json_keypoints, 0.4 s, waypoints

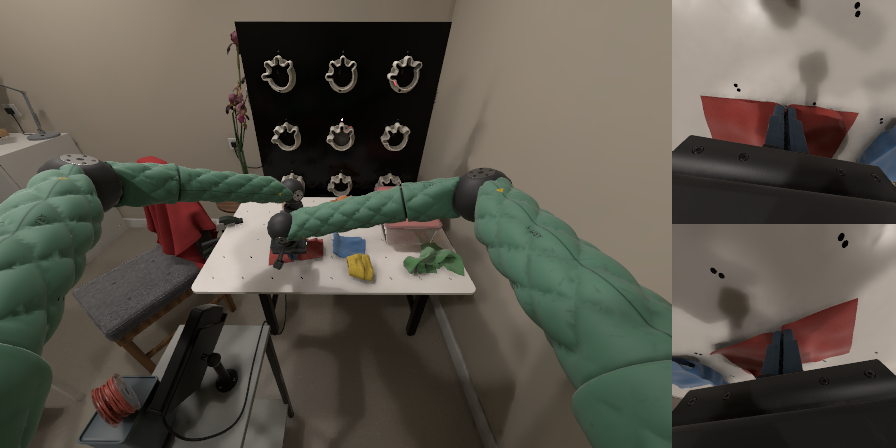R 777 179 20, 38 1 -93, -5 100 0, 2. L 878 183 18, -4 -1 -100, 5 -100 1, 3. Base. Head 2 36. Camera 154 6 637, 80 3 -60, 4 -100 0
{"right": {"points": [731.5, 177.7, 131.0, 777.4, 168.4, 20.0, 776.4, 190.4, 19.9]}, "left": {"points": [882.7, 183.9, 137.7, 878.1, 171.0, 17.9, 877.0, 194.5, 17.7]}, "base": [0.0, 0.0, 0.000], "head": [0.035, 0.630]}

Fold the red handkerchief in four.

{"right": {"points": [727.2, 177.8, 173.8, 772.7, 167.9, 62.6, 771.9, 191.4, 62.6]}, "left": {"points": [878.5, 183.1, 180.3, 874.2, 171.2, 60.4, 873.1, 194.0, 60.4]}, "base": [-0.2, 0.5, 0.000], "head": [0.022, 0.614]}
